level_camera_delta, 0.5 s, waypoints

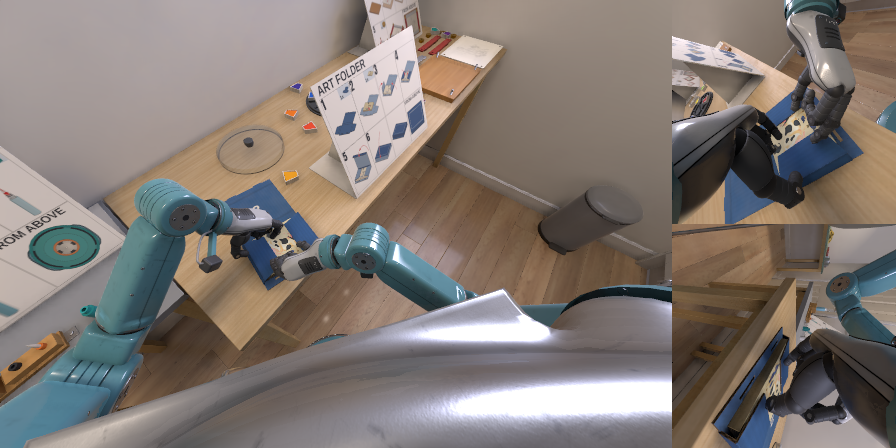R -111 499 215, -46 65 60, -80 -1 -60, 36, tips 10 14 124, 12 86 126, 6 44 71. L -177 478 227, -13 99 -11, -71 -17 -68, 37, tips 15 -11 113, 15 -82 114, 6 -44 75. Base. Camera 527, 0 86 51, 100 0 0

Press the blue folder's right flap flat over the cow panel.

R504512502499500497502t505495500i503497500m500500495 L495522497491501509500t500500500i500500500m500499500 B500500500
